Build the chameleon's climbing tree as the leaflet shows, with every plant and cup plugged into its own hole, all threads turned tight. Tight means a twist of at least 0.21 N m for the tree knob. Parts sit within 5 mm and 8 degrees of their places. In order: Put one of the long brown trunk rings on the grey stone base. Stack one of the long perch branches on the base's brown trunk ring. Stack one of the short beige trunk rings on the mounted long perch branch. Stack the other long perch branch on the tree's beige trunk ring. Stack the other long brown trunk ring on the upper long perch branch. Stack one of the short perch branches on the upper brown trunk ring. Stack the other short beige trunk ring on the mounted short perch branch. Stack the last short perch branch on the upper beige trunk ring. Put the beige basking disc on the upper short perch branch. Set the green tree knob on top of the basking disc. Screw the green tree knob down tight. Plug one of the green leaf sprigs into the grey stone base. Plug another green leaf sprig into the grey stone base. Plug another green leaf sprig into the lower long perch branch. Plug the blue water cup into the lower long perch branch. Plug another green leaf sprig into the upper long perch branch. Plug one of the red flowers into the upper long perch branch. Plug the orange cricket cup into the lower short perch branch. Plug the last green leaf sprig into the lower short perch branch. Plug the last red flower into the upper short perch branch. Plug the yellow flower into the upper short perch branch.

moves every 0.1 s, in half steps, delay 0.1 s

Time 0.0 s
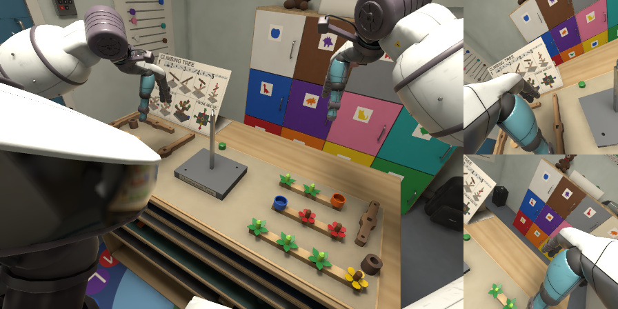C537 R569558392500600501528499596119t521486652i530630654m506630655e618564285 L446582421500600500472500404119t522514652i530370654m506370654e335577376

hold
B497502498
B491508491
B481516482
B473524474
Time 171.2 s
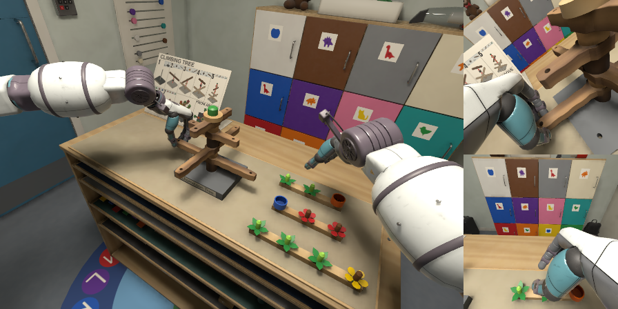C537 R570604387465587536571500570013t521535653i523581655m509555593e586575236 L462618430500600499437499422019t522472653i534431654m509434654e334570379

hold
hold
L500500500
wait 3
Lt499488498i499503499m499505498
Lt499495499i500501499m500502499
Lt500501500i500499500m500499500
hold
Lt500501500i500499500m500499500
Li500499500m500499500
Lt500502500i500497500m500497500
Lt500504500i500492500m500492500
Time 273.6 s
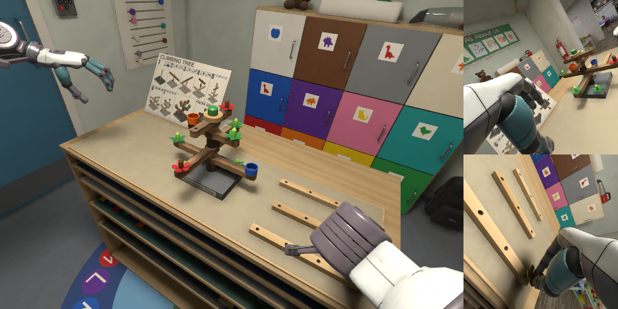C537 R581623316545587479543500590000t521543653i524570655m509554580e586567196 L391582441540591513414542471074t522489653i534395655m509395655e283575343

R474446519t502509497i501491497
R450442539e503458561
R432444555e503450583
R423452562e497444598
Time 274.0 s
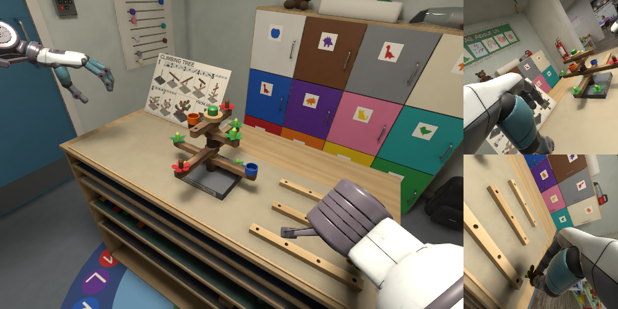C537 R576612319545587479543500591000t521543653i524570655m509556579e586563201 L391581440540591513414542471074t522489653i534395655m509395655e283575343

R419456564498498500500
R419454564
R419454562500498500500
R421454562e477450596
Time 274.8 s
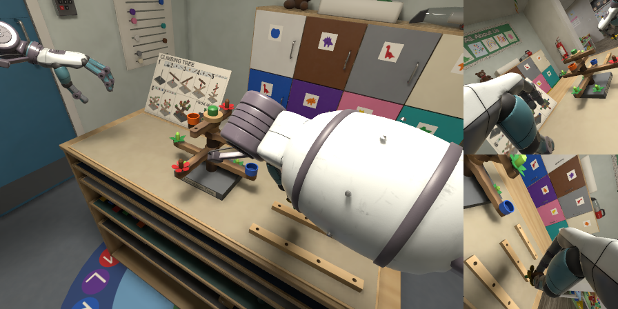C537 R542593345546587480540500592000t521543652i524570655m509556579e579541242 L391582441540591513414542471074t522489653i534395655m509395655e283575343

R421454562502498500500
R421454562
R421454562500498498500e443456582
R419454564
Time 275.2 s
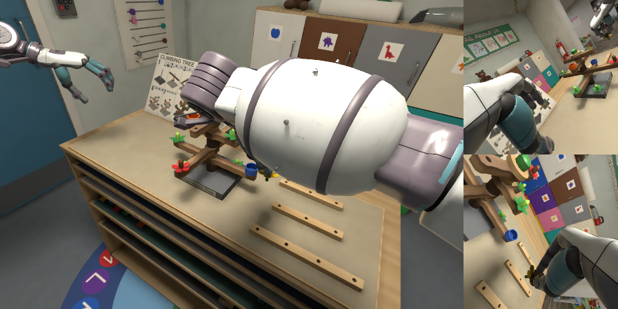C537 R525583358546587481539500592000t521543652i524570655m509556579e570534261 L391582441540591513414542471074t522489653i534395655m509395655e283575343

R419454564500498500500
R419456562502496500500
R421456562
R419454562
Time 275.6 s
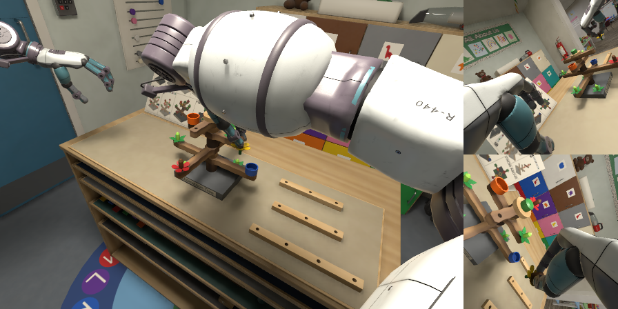C537 R508574371546587481538500593000t521543652i524570655m509556579e556526277 L391582441540591513414542471074t522489653i534395655m509395655e283575343

R419454562500498500500
R421454562
R423456560e422472552
R432464553502498500500
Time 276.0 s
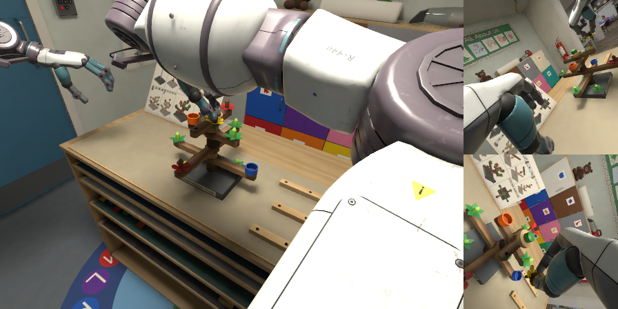C537 R491564384547586481537500593000t521543652i524570655m509556579e541520291 L391582441540591513414542471074t522489653i534395655m509395655e283575343

R452488537
R476512519
R493518507
hold
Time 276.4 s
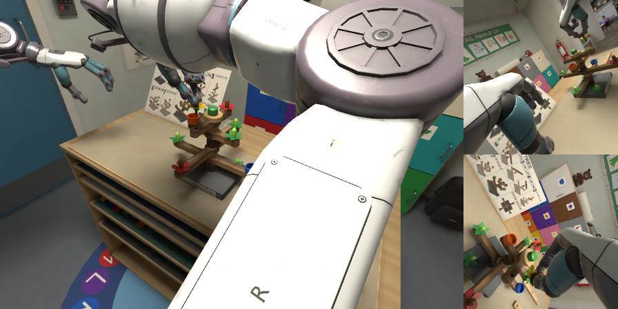C537 R480561393547587482536500593000t521543652i524570655m509556579e530518299 L391582441540591513414542471074t522489653i534395655m509395655e283575343

hold
hold
R496518498506498499500
R496536498510498497500
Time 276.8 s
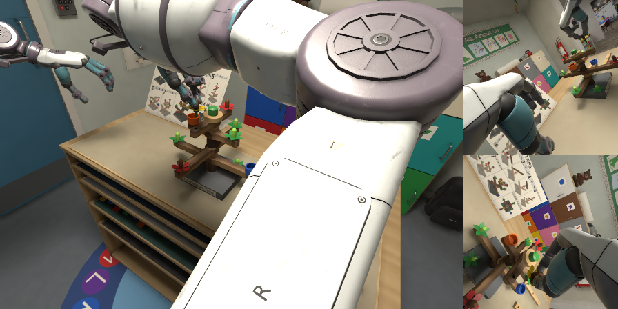C537 R480562393547587482536500593000t521543652i524570655m509556579e530519299 L391582441540591513414542471074t522489653i534395655m509395655e283575343

R498546496508500497500
R500542498
R498534500502500500500
R500522502t503508498
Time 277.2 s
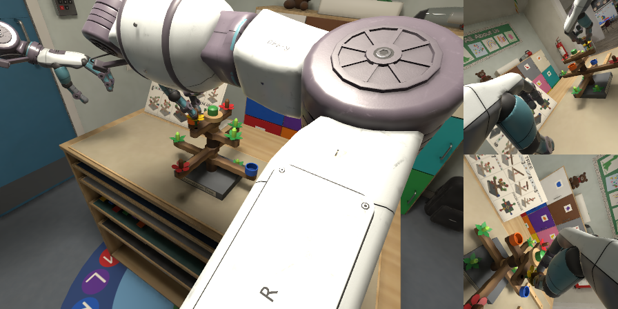C537 R480570392548587487535494593000t521543652i524570655m509556579e532521299 L391582441540591513414542471074t522489653i534395655m509395655e283575343

R500512500
hold
hold
hold
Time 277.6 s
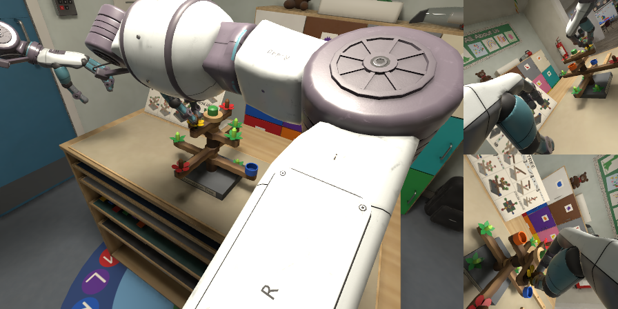C537 R480573393548587488535493593000t522543653i524570655m509556579e533523300 L391582441540591513414542471074t522489653i534395655m509395655e283575343

hold
R500504500
R500510500t501506499i501493498
R500512500t500502499i500498499
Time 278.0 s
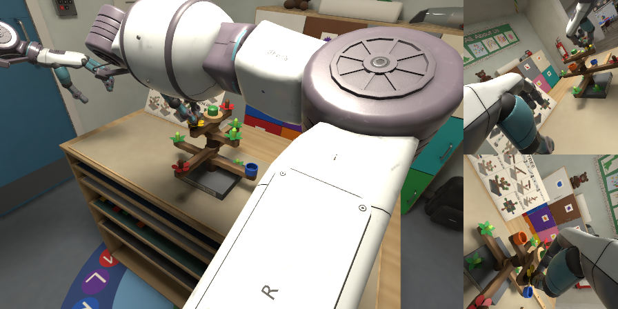C537 R480574393548587488535494593000t522543653i524570655m509556579e533523300 L391582441540591513414542471074t522489653i534395655m509395655e283575343

R500510500t500499500i500501500
hold
Ri500501500
R500502500t501499500i500501500
Rt501497500i500503500
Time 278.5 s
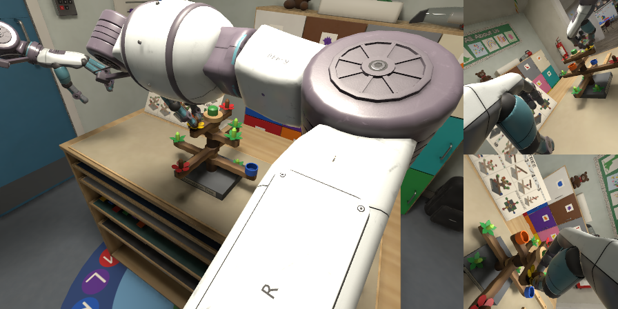C537 R480575393548587488535494593002t522542653i524572655m509556579e533524300 L391582441540591513414542471074t522489653i534395655m509395655e283575343

Rt500492500i499509500m500499503
Rt500490500m500499504
Rt500490501m500499509
R494490501t499495501m500500505
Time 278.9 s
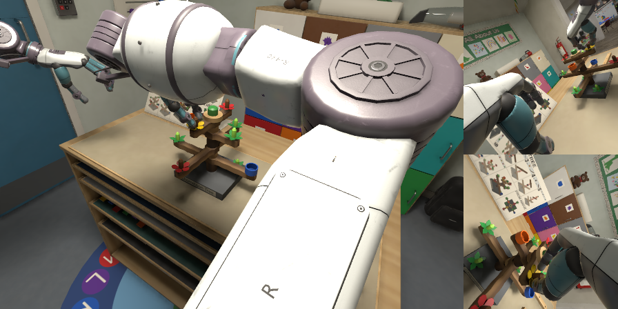C537 R480575393548587488535494593011t522535653i524579655m509555581e533524300 L391582441540591513414542471074t522489653i534395655m509395655e283575343

R483472504m500500503
R471452505t500498500i499504500m500500503
R463440506t500495500i499507500
R453434503t500492500i498510500
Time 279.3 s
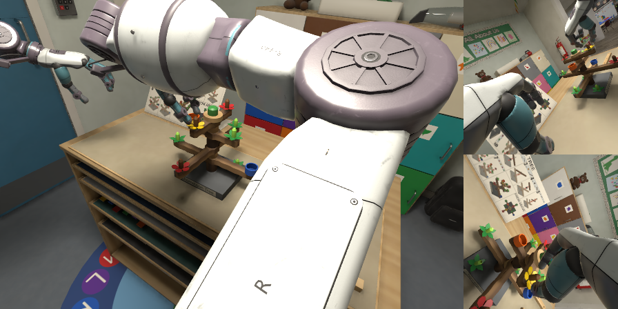C537 R477570393548587488535494593018t521530654i523582655m509555587e530521301 L391582441540591513414542471074t522489653i534395655m509395655e283575343

R442430496t500490500i499511500m500500503
R435430489t500489500i499511500
R433430487t500489500i500511500m500500503
R441440488t500492500i500508500
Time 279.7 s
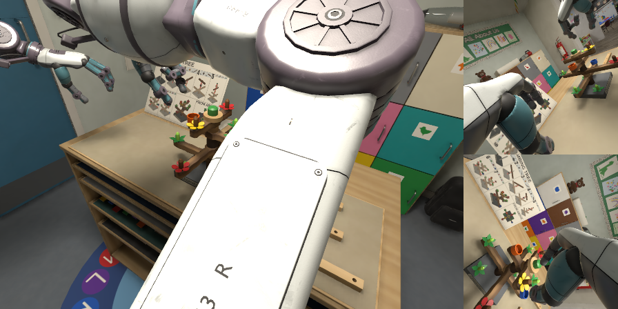C537 R466556393548587488535494593034t521520653i522595655m509555591e520514302 L391582441540591513414542471074t522489653i534395655m509395655e283575343

R455456491t500496500
R476474495
R490490499
hold
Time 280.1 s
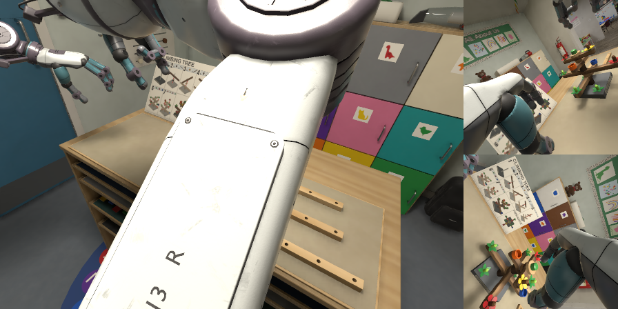C537 R456546390548587488535494593046t521512654i522603655m509555593e512509303 L391582441540591513414542471074t522489653i534395655m509395655e283575343

hold
hold
hold
hold
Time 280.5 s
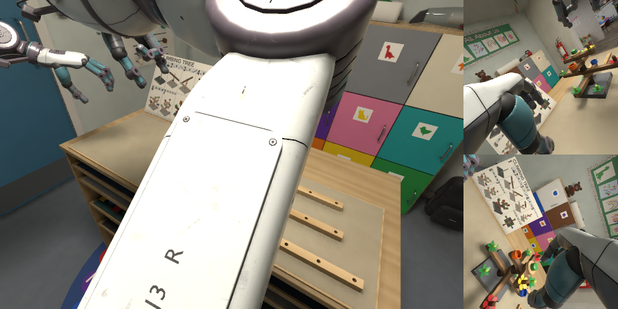C537 R456546390548587488535494593046t521512654i522603655m509555593e512509303 L391582441540591513414542471074t522489653i534395655m509395655e283575343

hold
hold
hold
hold
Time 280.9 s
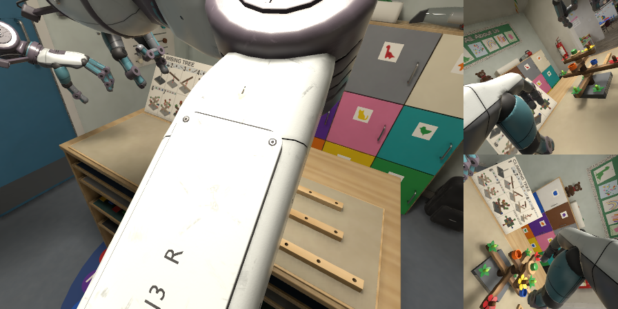C537 R456546390548587488535494593046t521512654i522603655m509555593e512509303 L391582441540591513414542471074t522489653i534395655m509395655e283575343

done
